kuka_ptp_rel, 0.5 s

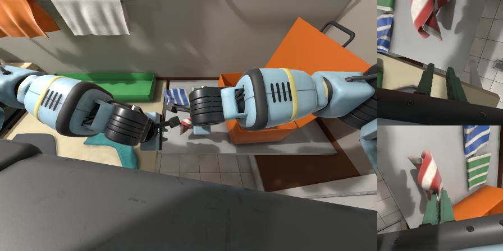R joints 117 14 -98 116 58 -85 6, 455 17 922, 48 8 -88, 86 15 48, 4. L joints 118 45 -108 142 51 -76 22, 389 138 888, 41 -12 -90, -91 -16 -39, 23. Torso joints 413. Base. Head 9 57. Camera 179 11 1306, 53 9 -84, 16 -99 0

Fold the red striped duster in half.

R: PTP_REL {A1 0.47, A2 0.36, A3 1.25, A4 -1.96, A5 3.18, A6 0.37, A7 -2.84}
R: GRIP(3.3)
